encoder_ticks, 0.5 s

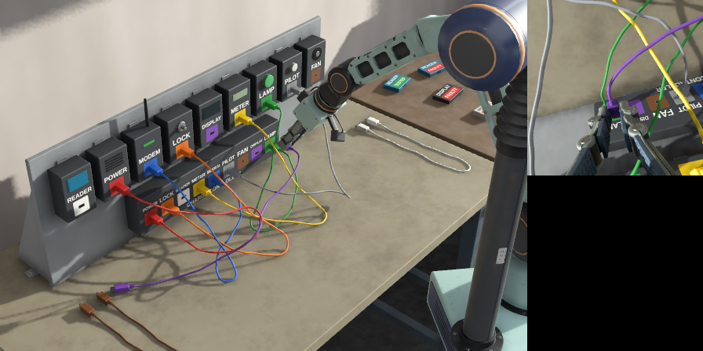R joints -17 35 19 98 -15 14 1, 592 365 130, 44 38 -82, -65 76 0, 15. Torso joints 369. Base. Camera -1042 616 1209, 81 -9 -58, -12 -99 0
1860,2441,2261,3168,1879,2210,2065,15,369,0,0,2048

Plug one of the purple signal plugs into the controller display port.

1763,2504,2191,3122,1853,2176,2132,0,370,0,0,2048
